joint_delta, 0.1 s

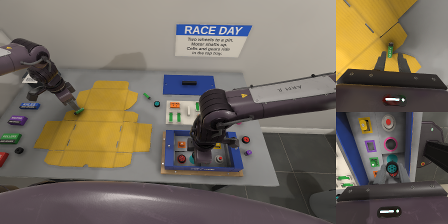R joints 93 27 -113 125 -71 -10 90, 316 -75 71, 0 0 -100, -100 -9 0, 30. L joints 98 65 -123 75 -66 10 62, 482 494 56, 0 0 -100, 62 78 0, 29. Torso joints 723. Base. Head 7 57. Camera 125 11 640, 54 6 -84, 12 -99 0

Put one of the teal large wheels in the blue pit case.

R482497487486512480488471 B500500500
